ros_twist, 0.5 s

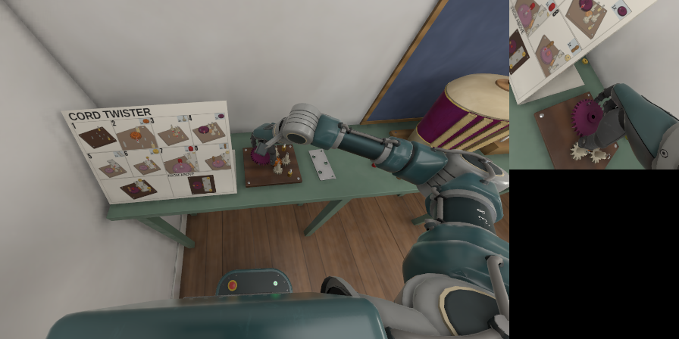R 496 -49 870, 0 0 -100, 80 60 0, 53, tips 15 0 125, 15 92 126, 7 45 63, -11 42 56, -22 42 51. Base. Camera 123 -6 1360, 53 -2 -85, -4 -100 0

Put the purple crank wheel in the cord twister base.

twist: {linear: {x: 0.004, y: 0.009, z: -0.032}, angular: {x: 0.01, y: -0.01, z: 0.01}}
gripper: {position: 0.038}
thumb: {thumb_x: 0.000, thumb_y: 0.000, thumb_z: 0.000}
index: {index_x: 0.000, index_y: 0.000, index_z: 0.000}
middle: {middle_x: 0.000, middle_y: 0.000, middle_z: 0.000}
ring: {ring_x: 0.000, ring_y: 0.000, ring_z: 0.000}
little: {little_x: 0.000, little_y: 0.000, little_z: 0.000}
cmd_vel: {linear: {x: 0.000, y: 0.000}, angular: {z: 0.000}}
